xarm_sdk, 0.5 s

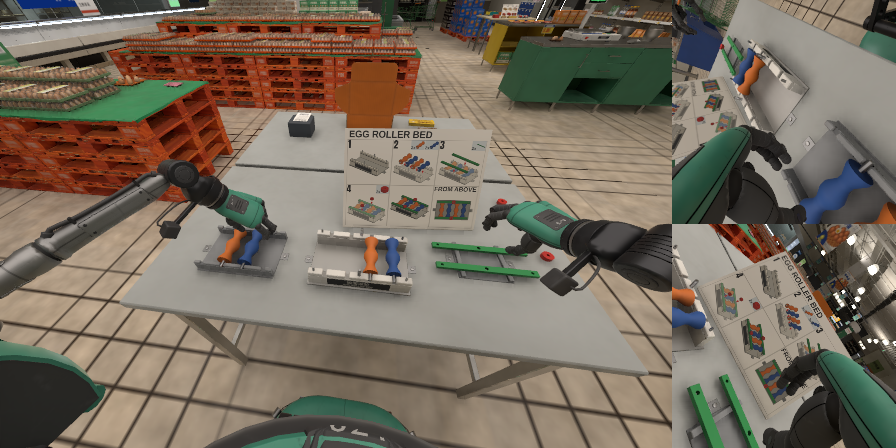R 473 -297 170, 41 -8 -91, 80 52 31, 46, tips 15 16 125, 23 77 125, 6 77 125, -10 40 66, -21 39 60. L 475 282 106, 34 18 -93, 0 98 19, 48, tips 15 -15 124, 23 -78 125, 6 -78 126, -10 -40 66, -22 -39 59. Base. Camera 112 11 541, 69 10 -72, 13 -99 -1
right.set_servo_cartesian([473.1, -297.2, 169.9, 161.1, 15.8, 117.6])
right.set_gripper_position(405)
right.move_thumb(14.6, 16.3, 124.6)
right.move_index(23.4, 77.0, 125.1)
right.move_middle(6.0, 77.1, 125.3)
right.move_ring(-9.7, 40.3, 66.1)
right.move_little(-21.3, 39.1, 59.9)
left.set_servo_cartesian([474.8, 281.8, 106.3, 168.5, 19.2, 176.1])
left.set_gripper_position(429)
left.move_thumb(15.5, -14.9, 124.5)
left.move_index(23.4, -78.1, 125.4)
left.move_middle(6.3, -78.5, 125.6)
left.move_ring(-9.8, -40.3, 66.1)
left.move_little(-21.5, -38.8, 59.4)
base.move(0.0, 0.0, 0.0)

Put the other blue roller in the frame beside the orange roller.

right.set_servo_cartesian([473.1, -297.3, 169.9, 161.1, 15.8, 117.6])
right.set_gripper_position(409)
right.move_thumb(14.7, 16.0, 124.7)
right.move_index(23.4, 77.2, 125.1)
right.move_middle(6.0, 77.3, 125.4)
right.move_little(-21.1, 39.1, 60.0)
left.set_servo_cartesian([474.5, 309.2, 79.7, 163.8, 18.7, 175.0])
left.set_gripper_position(430)
left.move_thumb(15.5, -14.8, 124.5)
left.move_index(23.4, -78.2, 125.4)
left.move_middle(6.3, -78.9, 125.5)
left.move_ring(-9.9, -40.8, 65.6)
left.move_little(-21.3, -38.8, 59.5)
base.move(-0.1, 0.2, 0.0)
